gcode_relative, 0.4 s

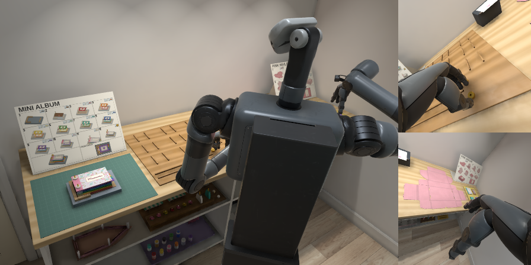R 538 -282 338, 0 0 -100, 100 0 0, 96, tips 17 -13 122, 29 106 123, 6 107 125, -18 107 121. L 456 201 49, -2 0 -100, -60 -80 2, 33, tips 17 -22 124, 26 -71 124, 6 -72 124, -13 -40 67. Base. Camera -700 115 847, 84 15 -52, 21 -97 7

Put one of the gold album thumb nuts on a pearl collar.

T2 G91 G1 X-0.1 Y-0.2 Z-12.8 A0.0 B0.0 C0.0 S33.8
